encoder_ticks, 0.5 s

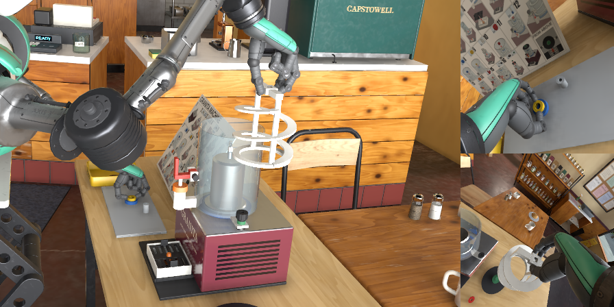R joints 91 52 -48 92 -112 100 -151, 533 -287 531, 0 0 -100, 100 1 0, 18, tips 15 32 124, 24 65 125, 6 65 125, -10 43 56, -22 41 51. L joints 7 70 -46 110 13 -44 74, 393 331 16, -1 -1 -100, -98 -18 1, 13, tips 18 -27 107, 18 -64 109, 6 -45 64, -10 -42 58, -22 -41 52. Torso joints 334. Base. Camera 117 -1238 790, 32 88 -36, 95 -32 8
3083,2644,1504,3100,770,3184,331,18,15,32,124,24,65,125,6,65,125,-10,43,56,-22,41,51,2129,2842,1528,3301,2200,1547,2890,13,18,-27,107,18,-64,109,6,-45,64,-10,-42,58,-22,-41,52,334,0,0,2048

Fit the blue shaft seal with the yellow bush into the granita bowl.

3084,2643,1504,3099,770,3184,331,4,18,56,115,22,52,121,6,54,121,-10,43,55,-21,41,51,2129,2842,1528,3301,2199,1547,2890,31,15,-15,108,16,-77,108,6,-44,72,-10,-41,62,-22,-40,56,334,0,0,2048
